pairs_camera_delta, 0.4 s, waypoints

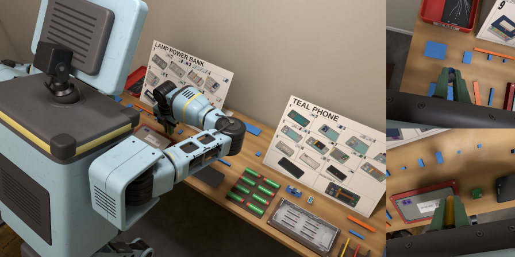R -98 8 1314, 1 66 75, 79 45 -41, 13. L -377 -146 1464, 26 34 90, 81 43 -39, 10. Base. Camera 1075, -1 -67 -75

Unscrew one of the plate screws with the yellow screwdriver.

R: position x=+0 y=+0 z=+1 rotation rx=+0.5 ry=+30.7 rz=+34.9 grip=-13 | L: position x=+0 y=+0 z=+0 grip=-10 | base forward=+0 left=+0 turn_left=+0.0
